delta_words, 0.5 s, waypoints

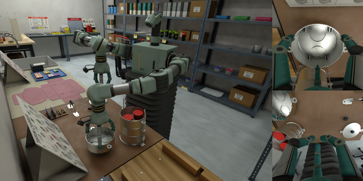R -179 390 847, 0 100 0, -9 0 100, 17, tips 0 -17 146, 14 8 146, -14 8 146. L -157 554 624, 0 100 0, -94 0 34, 134, tips 0 76 148, 65 -37 148, -65 -37 148. Base. Camera 1499, 2 43 90, 100 -4 0

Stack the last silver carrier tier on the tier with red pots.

R right 0 tipaway 0 open 1t500500500i500500500m500500500 L right 17 up 155 away 13 tipaway 0 close 15t500483503i479512504m522513504 B500500500
